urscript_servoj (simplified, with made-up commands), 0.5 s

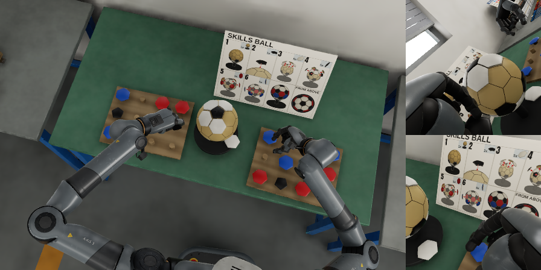R joints 28 47 -18 120 60 -81 63, 561 -133 989, -18 53 -83, 97 -2 -23, 17, tips 16 23 124, 26 70 125, 6 44 75, -13 40 67. L joints 58 95 -62 116 128 -24 -44, 583 231 997, 30 -25 -92, -52 77 -38, 12, tips 16 -28 123, 25 -66 124, 6 -45 64, -14 -43 56. Torso joints 629. Base. Camera 103 66 2334, 32 4 -95, 13 -99 0
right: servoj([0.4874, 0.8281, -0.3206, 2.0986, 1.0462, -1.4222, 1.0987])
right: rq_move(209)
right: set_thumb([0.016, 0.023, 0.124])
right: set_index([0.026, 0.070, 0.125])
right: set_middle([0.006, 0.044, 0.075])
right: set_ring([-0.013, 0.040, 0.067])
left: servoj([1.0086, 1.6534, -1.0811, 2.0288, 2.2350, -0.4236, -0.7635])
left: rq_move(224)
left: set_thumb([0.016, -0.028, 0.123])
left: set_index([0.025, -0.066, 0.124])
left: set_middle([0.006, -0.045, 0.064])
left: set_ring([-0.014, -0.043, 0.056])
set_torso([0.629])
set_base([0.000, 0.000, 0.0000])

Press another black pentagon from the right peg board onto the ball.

right: servoj([0.3517, 0.8856, -0.2419, 2.0862, 1.1842, -1.3388, 0.7605])
right: set_thumb([0.016, 0.024, 0.123])
right: set_index([0.025, 0.070, 0.125])
left: servoj([1.0397, 1.6486, -1.0311, 2.0716, 2.3231, -0.5007, -1.0193])
left: rq_move(255)
left: set_thumb([0.018, -0.034, 0.122])
left: set_index([0.025, -0.060, 0.123])
left: set_ring([-0.013, -0.042, 0.056])
set_base([0.000, 0.000, -0.0001])
